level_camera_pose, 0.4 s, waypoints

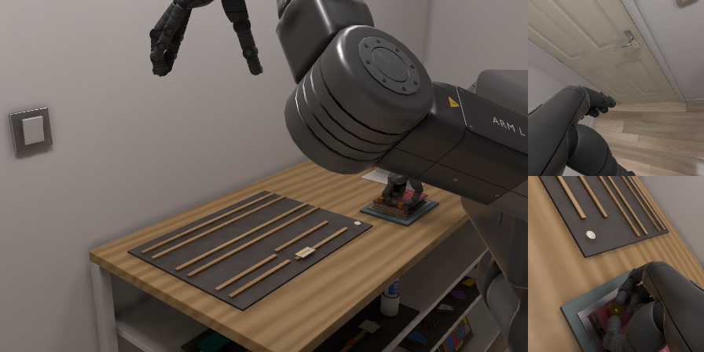R 381 610 1401, 0 100 0, -99 0 16, 6, tips 17 32 107, 19 63 109, 7 45 70, -10 41 62, -21 40 56. L -69 115 715, 0 100 0, 100 0 -9, 96, tips 15 12 123, 21 -106 124, 4 -106 125, -13 -107 122, -28 -104 102. Base. Camera 646, 0 35 94, 100 0 0
R595653600500600500401500516006t500500500i500500500m500500500r500500500l500500500 L483529429500600500600500491096t500500500i500500500m500500500r500500500l500500500 B500500500

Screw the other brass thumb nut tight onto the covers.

R595653600501600500401501516012t503497500i498504500m500500499l501500499
